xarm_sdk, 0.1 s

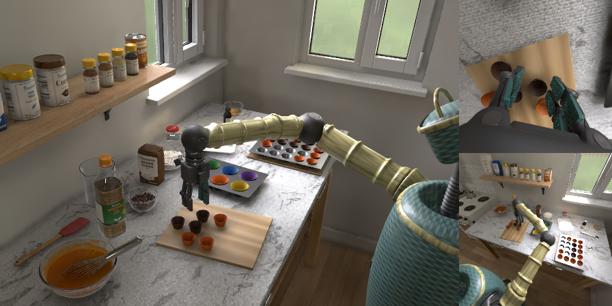R 764 179 84, -1 0 -100, -30 -95 0, 52. Base. Camera 18 1096 913, 49 -73 -48, -82 -57 4
arm.set_servo_cartesian([763.5, 178.7, 84.4, 179.8, 0.3, -17.3])
arm.set_gripper_position(395)
base.move(0.0, 0.0, 0.0)

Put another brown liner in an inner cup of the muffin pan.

arm.set_servo_cartesian([774.7, 231.3, 81.5, 180.3, -0.1, -17.3])
